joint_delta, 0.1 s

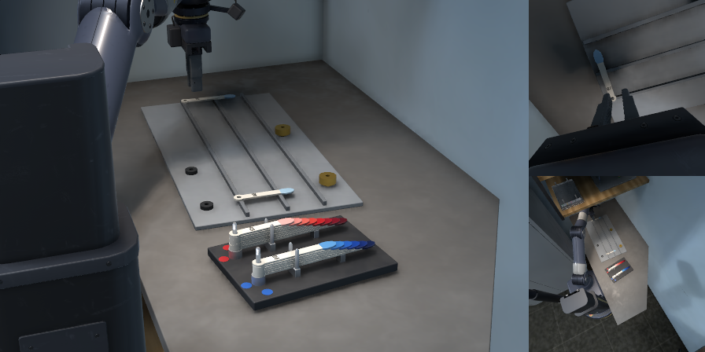R joints 32 58 27 0 95 60, 598 -331 839, 0 0 -100, -100 3 0, 21. Torso joints 293. Base. Camera -954 25 1402, 86 -27 -43, -31 -95 -1

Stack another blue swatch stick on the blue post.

R496526458501514504500 B500500500
